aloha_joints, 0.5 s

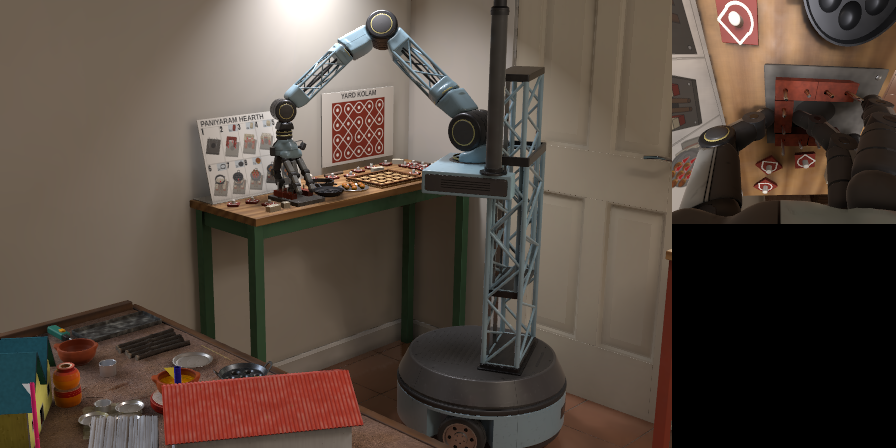R joints 17 45 42 101 -36 50 -114, 710 151 44, -3 1 -100, -90 43 3, 23, tips 0 -25 176, 30 106 171, 0 21 178, -30 106 171. Torso joints 474. Base. Camera -699 3164 770, 36 -90 -25, -93 -37 0
[0.298, 0.782, 0.726, 1.763, -0.627, 0.876, -1.987, 0.15, 0.000, -0.025, 0.176, 0.030, 0.106, 0.171, 0.000, 0.021, 0.178, -0.030, 0.106, 0.171, 0.474, 0.000, 0.000, 0.000]

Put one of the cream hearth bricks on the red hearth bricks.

[0.298, 0.782, 0.726, 1.763, -0.626, 0.876, -1.987, 0.20, 0.000, -0.029, 0.176, 0.030, 0.109, 0.169, 0.000, 0.026, 0.178, -0.030, 0.109, 0.169, 0.475, 0.000, 0.000, 0.000]
